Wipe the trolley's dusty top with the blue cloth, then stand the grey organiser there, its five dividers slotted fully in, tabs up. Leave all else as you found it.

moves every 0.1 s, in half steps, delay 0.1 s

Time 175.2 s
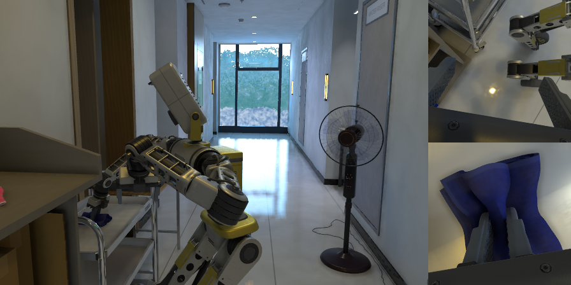C509 R352662655469594511532499595017e417573693 L442589514485584552596501527099e509572456

R486508320498472499500e412512407
R485508322499472497500e417516394
R486508325499474497500e426516383
R489508336499476497500e441514384
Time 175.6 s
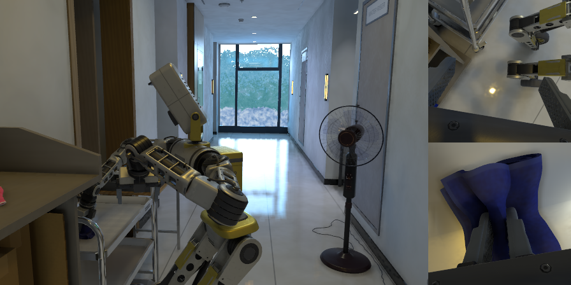C509 R349662618468595505514499599016e398575674 L442589514485584552596501527099e509573456

R489508352498476499500e456516390
R492508383498480499500e469512407
R501508416499486497500
R535508451499492493500
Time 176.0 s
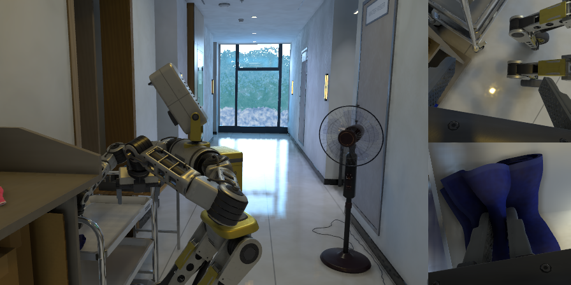C509 R346662593467595501501500600016e388577652 L442589514485584552596501527099e509573456

R565510482500496488500
R556510522499500490500
R530510561499506493500
R517510601502512497500e525490578
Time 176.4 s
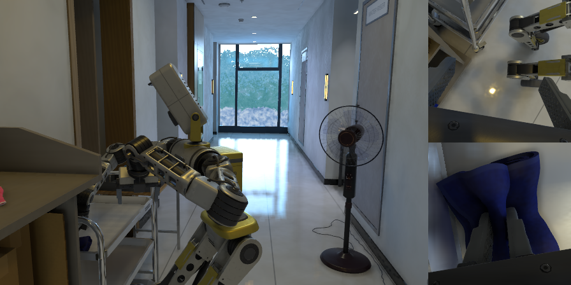C509 R355662589472596499500501600017e388577651 L442589514485584552596501527099e509573456

R515510632504518497500e538484597
R518510659502522497500
R520510674502524497500
R520510681502526497500
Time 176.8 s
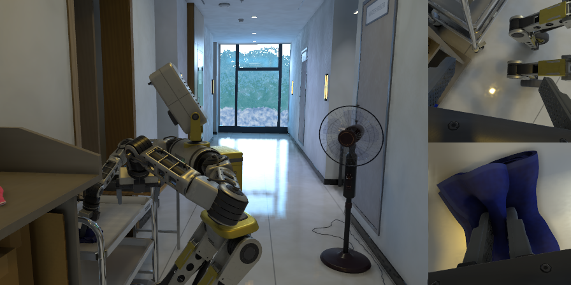C509 R358662613472596502511501599017e396575671 L442589514485584552596501527099e509572456

R522510682502526497500
R522510682502528497500
R523510680502528497500
R522510682504528497500
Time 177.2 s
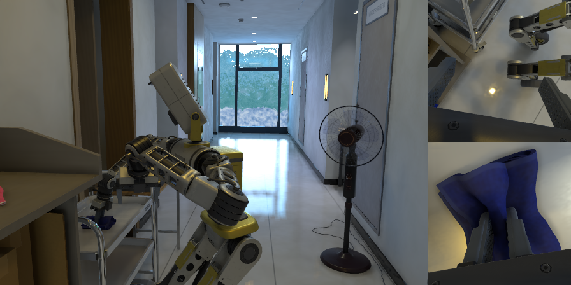C509 R362662654474596507530501596016e417573693 L442589514485584552596501527099e509572456

R522510682503528499500
R522510682501528498500e575496530
R521510679502528497500e559500522 Le495506502
R521508668502526497500e540502511
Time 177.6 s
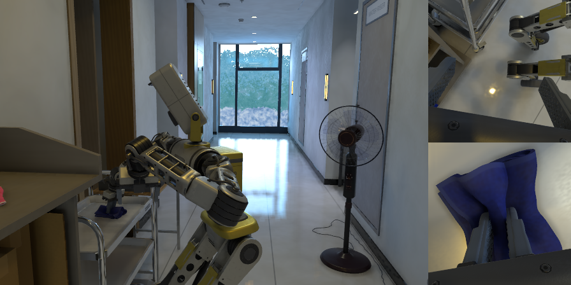C509 R365662691475596512546501589016e435571703 L442589513485584552596501527099e509573456

R519510650501524498500e520498505
R518510620501520498500e506502501
R518508586502514497500
R539508545498508495500
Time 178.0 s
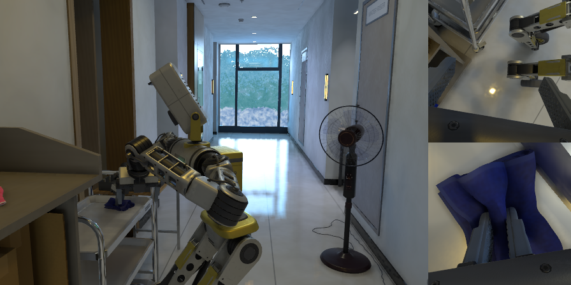C509 R368662718477596515558501582016e441571705 L442589513485584552596501527099e509573456

R560510511496504491500
R547510474496500491500
R515510440498494495500
R497510400497488496500
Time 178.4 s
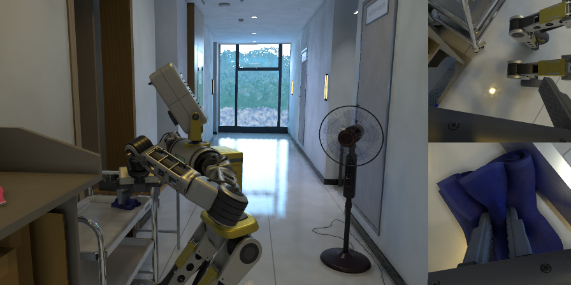C509 R376662718480597514558500581016e447570706 L442589514485584552596501527099e509573456

R490510366497484496500e476504493
R487510344497480496500e461508492
R484510328498476499500e442508486
R485510322498474499500
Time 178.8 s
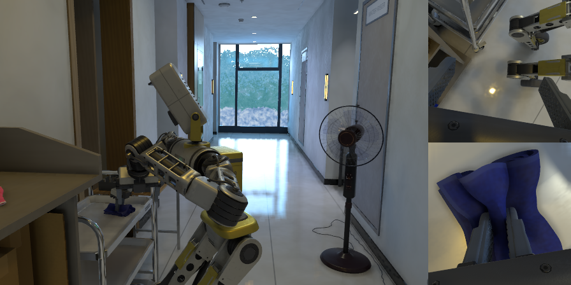C509 R374662695479597512549500587016e444570705 L442589514485584552596501527099e509573456

R486510320497474496500
R486510320497474496500
R486510320499474497500
R485508322499472497500e381514417
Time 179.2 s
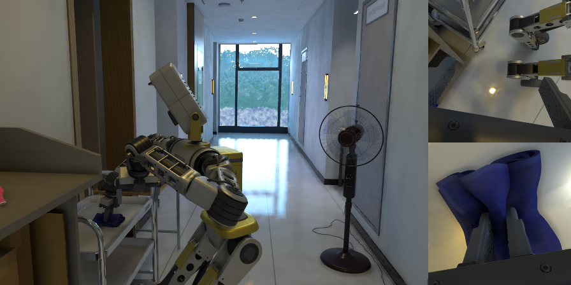C509 R370662658477597508534500594016e425572699 L442589514485584552596501527099e509573456

R485508322497472496500e383512398
R485508322498472499500e392514382
R486508325498474499500e405512371
R489510336499476497500e426518374
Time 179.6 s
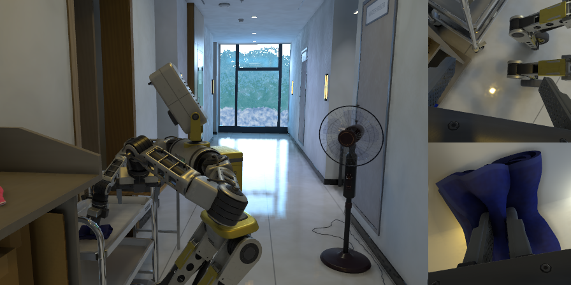C509 R366662616476597504514500599016e401575678 L442589514485584552596501527099e509573456

R490508354499476497500e446516383
R494508384498480499500e465516403
R500508415498486499500e479508431
R533510450499492493500
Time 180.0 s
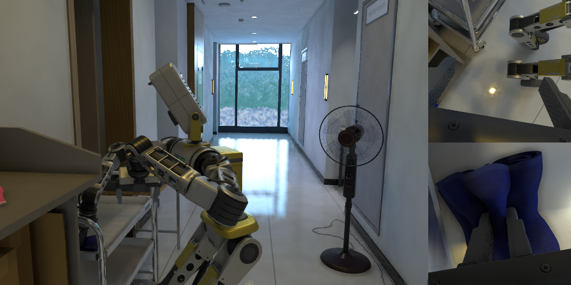C509 R364662589476597500500500600016e389577654 L442589514485584552596501527099e509573456

R563510478500496488500
R554510494
hold
hold
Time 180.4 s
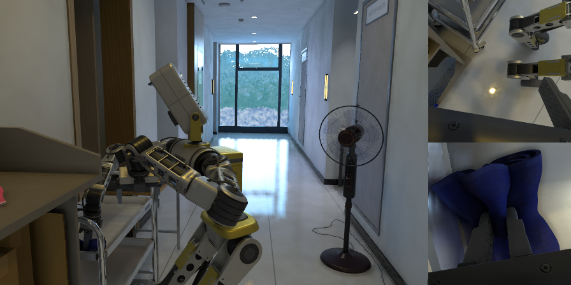C509 R372662584480598499499501600016e387578650 L442589514485584552596501527099e509573456

hold
R509508533500502496500
R511508566500506496500
R512508605502512497500
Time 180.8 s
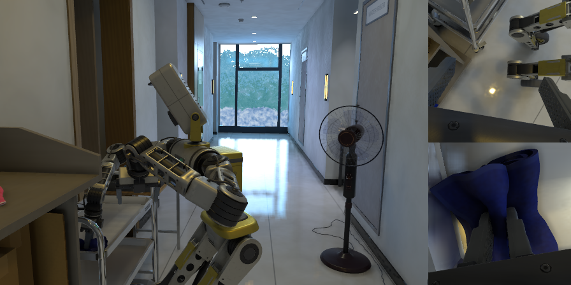C509 R373662587481598499500501600017e388578652 L442589513485584552596501527099e509573456

R515510632504516497500e544486605
R519510658503522499500e568484625
R520508674502524497500e592484634
R520508681502526497500e610486626
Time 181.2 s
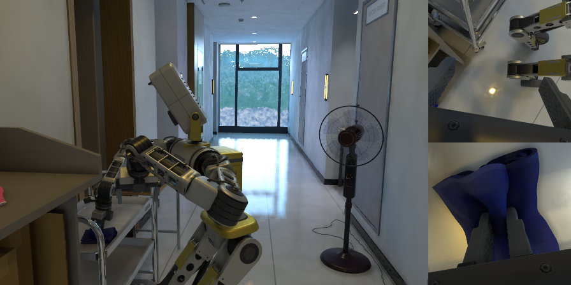C509 R375662615481598501513501599016e398575674 L442589514485584552596501527099e509573456

R520508681504528497500
R523510680504528497500
R523510680502528497500
R522508682501528498500
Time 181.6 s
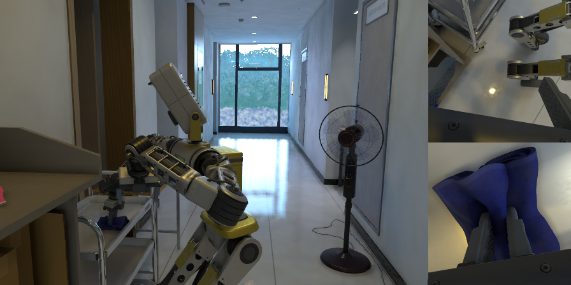C509 R379662652482598505530501595016e423572697 L442589514485584552596501527099e509573456

R522508682501528498500e608488536
R520508681502528497500e590492523
R522508677502526497500e570494514
R522508666501526498500e548498509
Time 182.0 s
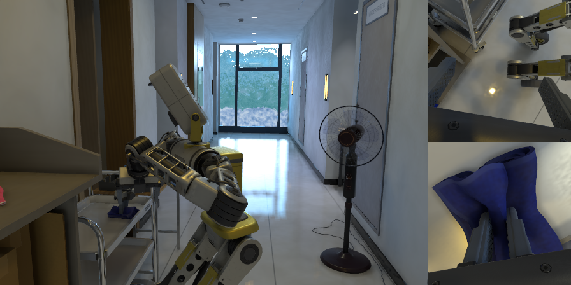C509 R382662689483598507546501589016e447569706 L442589513485584552596501527099e509573456

R520508649501524498500e528500504
R516508619502518497500e511502501
R516508587502514497500e504504500
R535508545500510496500e517500503
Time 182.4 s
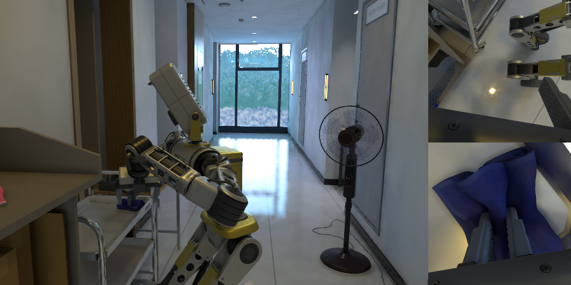C509 R386662717485598510558501582016e454569707 L442589513485584552596501527099e509573456

R552508509497504494500e531496501
R541510472497498494500e523492499
R514510439498494495500e500496500
R497508400497490496500e487498499
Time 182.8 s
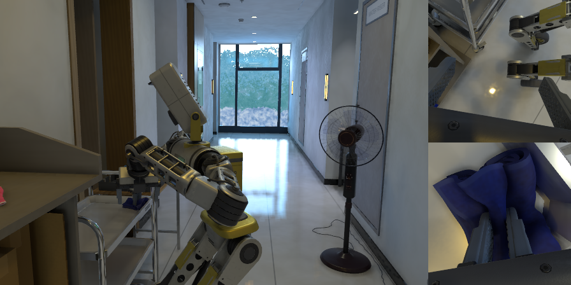C509 R392662717487599509558500582016e459568707 L442589514485584552596501527099e509573456

R489510368497484496500e470500499
R487510344499478497500e451506498
R487510327499476497500e430510493
R486508320497476498500e409514486
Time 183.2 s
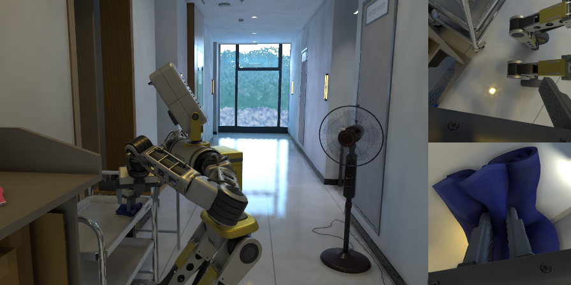C509 R390662693486599508549499587016e455568707 L442589514485584552596501527099e509573456

R486508320497474498500e387518473
R485508322497472496500
R485508322497472496500
R485508322498474499500
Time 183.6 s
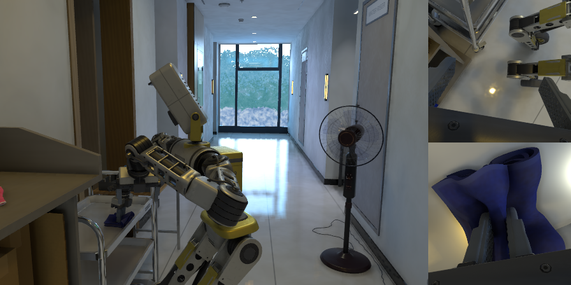C509 R386662652486599505531499595016e433571702 L442589514485584552596501527099e509573456

R485508322498474499500e356520392
R485508322499472497500e365514369
R486508325499472497500e387518359
R488508337498476499500e414516360
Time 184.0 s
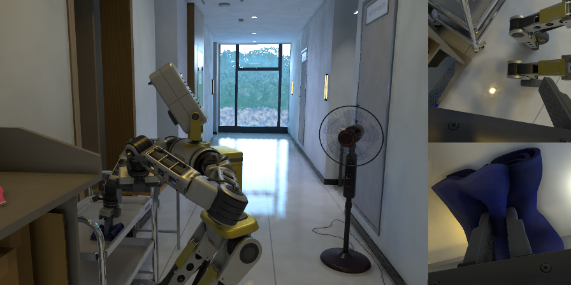C509 R382662615485599503513499599016e403575681 L442589514485584552596501527099e509573456

R490508354498478499500
R492508383498482499500
R496504417498486499500
R500486468
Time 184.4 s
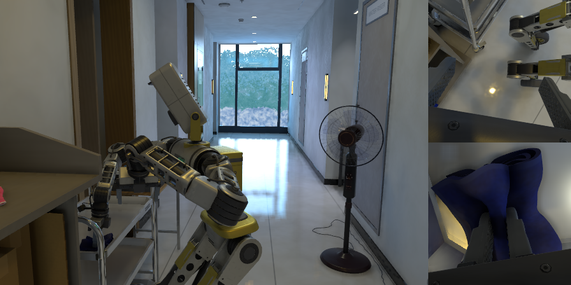C509 R380662587485599500501500600016e389578654 L442589514485584552596501527099e509573456

R501464510499498497500
R503438536500504500500
R501420547501506503500
R498404549501506510500e523450561 Le500498500
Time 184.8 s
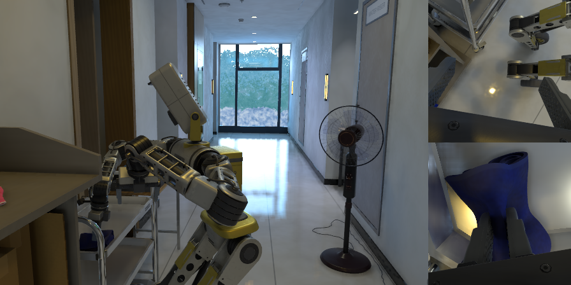C509 R380653590485599500501500600016e389575656 L441589514485584552596501527099e509573456

R492392551502506517500e527448559
R490384550502506522500e532450562
R489382549502506522500e535456556
R490380543502506522500
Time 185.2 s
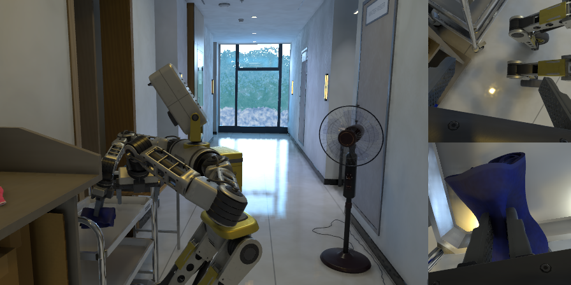C509 R378629600472596501505500600016e395565669 L441589514485584552596501527099e509573456

R494378536503504520500
R502376524502502517500
R509374512503500515500
R518376496502498513500e508446491
